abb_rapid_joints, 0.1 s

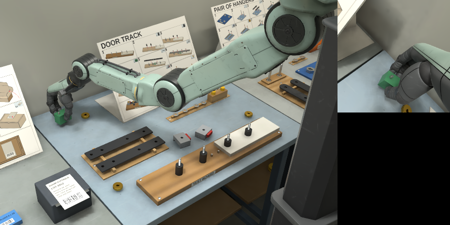R joints -26 41 48 -2 -52 3, 754 351 895, 0 0 -100, 92 40 0, 24, tips 20 35 148, 31 78 150, 8 78 150, -13 49 73. Torso joints 736. Base. Camera -536 665 1812, 71 -41 -57, -48 -88 4
MoveAbsJ [-26.5,40.9,48.2,-1.9,-52.0,3.4], vmax, fine, tool0;
g_MoveTo 24.2;
Set_thumb [20.1,34.8,148.2];
Set_index [30.7,78.4,149.6];
Set_middle [8.0,77.7,149.6];
Set_ring [-13.4,48.5,73.2];
Set_torso [735.7];
Set_base [0.0,0.0,0.0];

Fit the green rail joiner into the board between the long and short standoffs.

MoveAbsJ [-27.2,35.5,59.7,-2.3,-58.3,4.0], vmax, fine, tool0;
g_MoveTo 9.8;
Set_thumb [21.8,58.9,140.2];
Set_index [29.6,67.1,146.5];
Set_middle [7.8,64.6,144.5];
Set_ring [-13.4,49.5,70.2];
Set_base [-0.1,0.0,0.0];
